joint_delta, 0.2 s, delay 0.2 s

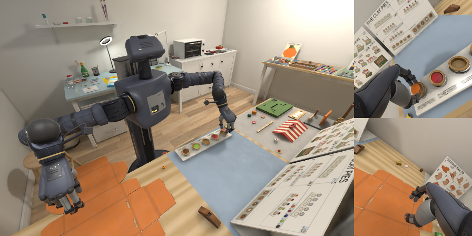R joints 106 118 -75 127 83 -85 29, 311 -519 171, 0 1 -100, 93 -37 0, 39, tips 15 20 125, 23 74 126, 6 74 126, -10 40 66, -21 39 60. L joints 80 67 -79 131 60 -68 49, 467 204 53, 0 0 -100, -95 32 0, 26, tips 15 -24 124, 24 -65 125, 6 -65 125, -10 -42 60, -22 -40 54. Torso joints 552. Base. Camera 701 -494 621, -54 62 -57, 76 64 -3

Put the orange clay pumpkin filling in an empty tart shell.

R500500500500500500500501t500499500m500500500r500499500l501500499 L495501498499496504499485t501494499i500503499m500501499r500500500l501500501 B500500500
